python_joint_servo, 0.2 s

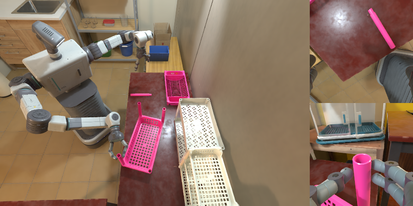R joints 110 10 -125 83 29 -89 -148, 805 -96 225, 83 -49 -26, -50 -87 2, 26, tips 0 -21 144, 12 22 146, -12 23 146. L joints -44 73 83 115 -88 116 -74, 365 507 295, -1 0 -100, 12 -99 0, 126, tips 0 75 145, 12 -74 147, -12 -74 147. Torso joints 159. Camera 1124 -161 1138, -39 44 -81, 72 69 3
right.servo_j([1.923, 0.174, -2.174, 1.455, 0.500, -1.552, -2.575])
right.gripper.move(0.026)
right.move_thumb(0.000, -0.021, 0.144)
right.move_index(0.012, 0.022, 0.146)
right.move_middle(-0.012, 0.023, 0.146)
left.servo_j([-0.761, 1.282, 1.443, 2.005, -1.539, 2.018, -1.289])
left.gripper.move(0.126)
left.move_thumb(0.000, 0.075, 0.145)
left.move_index(0.012, -0.074, 0.147)
left.move_middle(-0.012, -0.074, 0.147)
torso.move(0.159)

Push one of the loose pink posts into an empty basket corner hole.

right.gripper.move(0.033)
right.move_thumb(0.000, -0.026, 0.145)
right.move_index(0.012, 0.024, 0.147)
right.move_middle(-0.012, 0.025, 0.147)
